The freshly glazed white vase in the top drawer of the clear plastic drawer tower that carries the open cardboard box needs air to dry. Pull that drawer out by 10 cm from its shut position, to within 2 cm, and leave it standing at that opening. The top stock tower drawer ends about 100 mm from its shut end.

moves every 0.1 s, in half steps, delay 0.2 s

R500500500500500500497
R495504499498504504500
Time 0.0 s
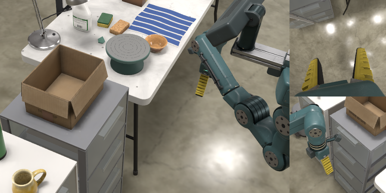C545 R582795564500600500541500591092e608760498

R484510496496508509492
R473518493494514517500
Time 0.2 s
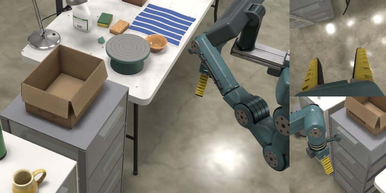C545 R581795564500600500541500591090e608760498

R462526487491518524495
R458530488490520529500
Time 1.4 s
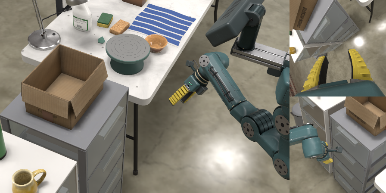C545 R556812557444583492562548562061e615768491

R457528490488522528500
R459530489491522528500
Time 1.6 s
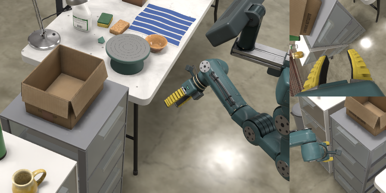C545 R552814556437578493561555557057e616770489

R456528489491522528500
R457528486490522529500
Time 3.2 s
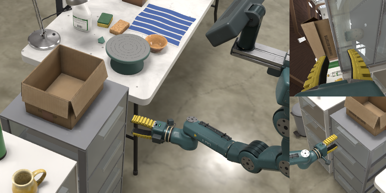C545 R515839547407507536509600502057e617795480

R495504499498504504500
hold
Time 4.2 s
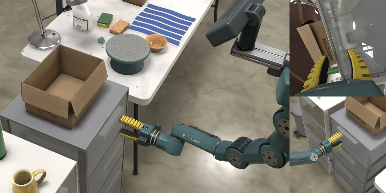C545 R502843551409502541501600499057e608800488

R473502514
R483500507
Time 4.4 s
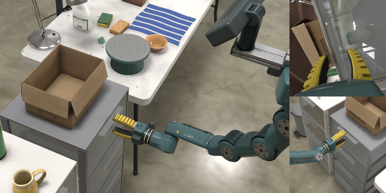C545 R497843553409502541501600499057e601799494

R493502504
hold
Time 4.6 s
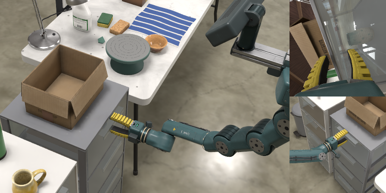C545 R493843554409502541501600499057e597796497

hold
R500500500500500500460
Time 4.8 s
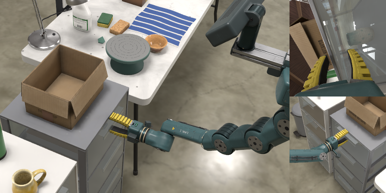C545 R493844555409502541502600499057e596795499

R500500500500500500460
R500500500500500500460
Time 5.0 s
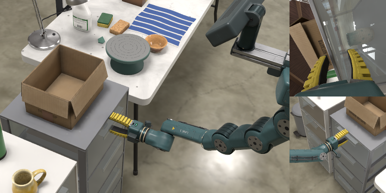C545 R493844555409502541502600499057e596795499

R500500500500500500460
R500500500500500500467
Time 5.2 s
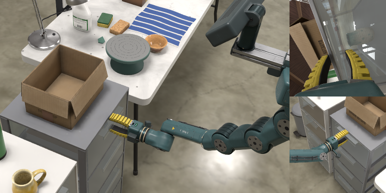C545 R493844555409502541502600499040e596795499

hold
hold
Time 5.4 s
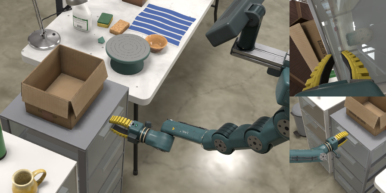C545 R493844555409503541502600499022e596795499

hold
R503494498
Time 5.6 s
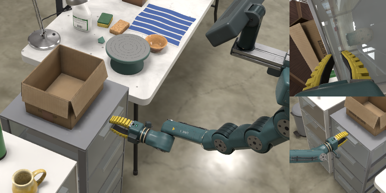C545 R493844554409502541502600499021e596795499

R512496493
R523496488
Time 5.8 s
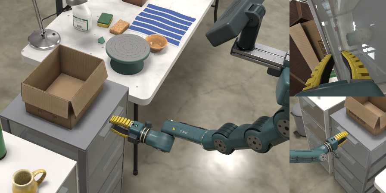C545 R493844554409502541502600499021e596795499

R533498485
R543498479
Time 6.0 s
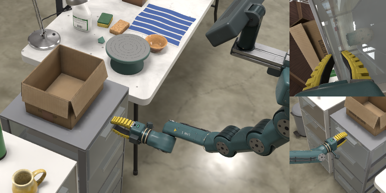C545 R495844553409502541501600499021e598797497

R551498477
R553498476
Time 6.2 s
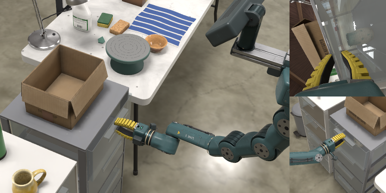C545 R499844552409501541501600499021e602799493

R551498477
R545498478
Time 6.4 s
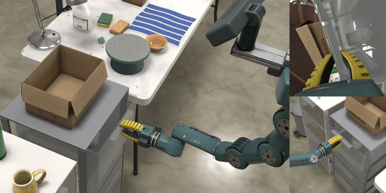C545 R505844549409501541501600499021e608801488

R536498483
R525498487
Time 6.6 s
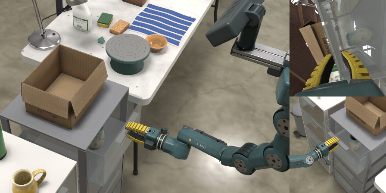C545 R511844547409501541501600499021e613803484

R515498491e513496487
R507498496e506494494
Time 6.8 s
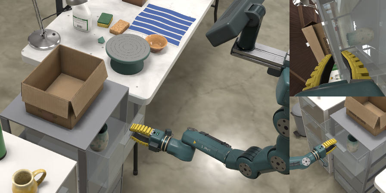C545 R515844545409501541501600499021e617803480

Re502496499
hold
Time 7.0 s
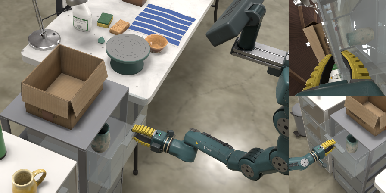C545 R516844544409501541501600499021e618803479

hold
R497500499499500498531
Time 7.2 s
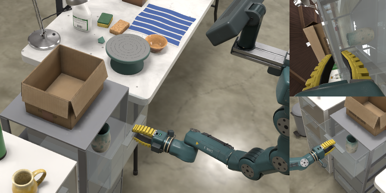C545 R517844544409501541501600499021e619803479

hold
hold
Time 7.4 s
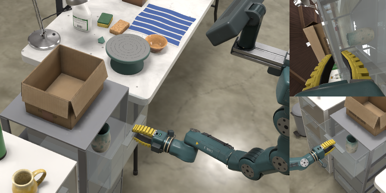C545 R516844544409501541501600499021e619803479

hold
hold
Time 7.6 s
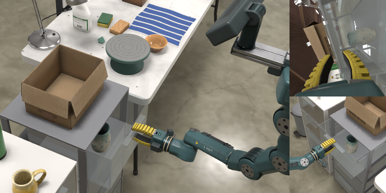C545 R516843544409501541501600499037e618803479

hold
R508500498500500500540
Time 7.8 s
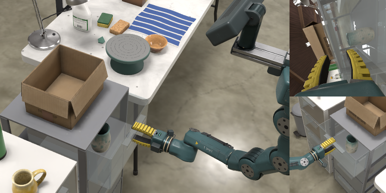C545 R516844544409502541501600499052e619803479

R522500490
R540502481
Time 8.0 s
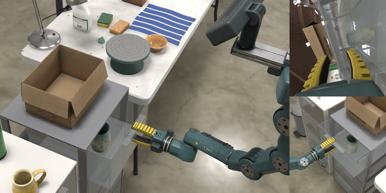C545 R516844544409502541502600499052e619803479

R555502475
R561500473
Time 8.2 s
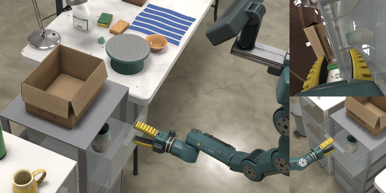C545 R519844543409502541502600499071e620803477

R556500476
R536500483
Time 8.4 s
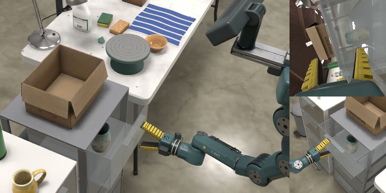C545 R526844540409502541502600499092e624803473

R515498494
R502498499
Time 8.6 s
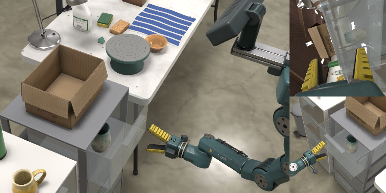C545 R531845537409502541502600499092e629803468

hold
hold
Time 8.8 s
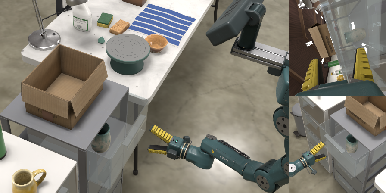C545 R532844537409502541502600499092e630802466

hold
hold
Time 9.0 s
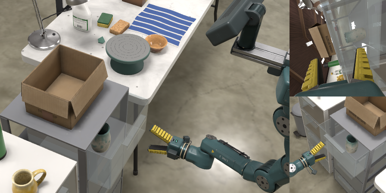C545 R532844537409502541502600499092e630803466

hold
hold
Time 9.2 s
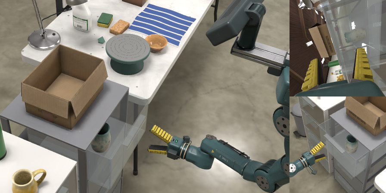C545 R532844537409502541502600499092e630803466

hold
hold
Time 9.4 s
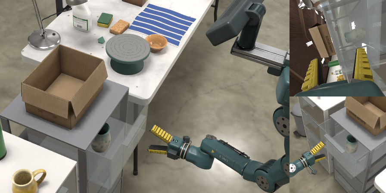C545 R532844537409502541502600499092e630803466

hold
hold
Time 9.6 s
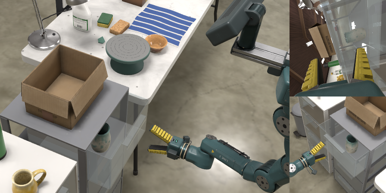C545 R532844537409502541502600499092e630803466

done
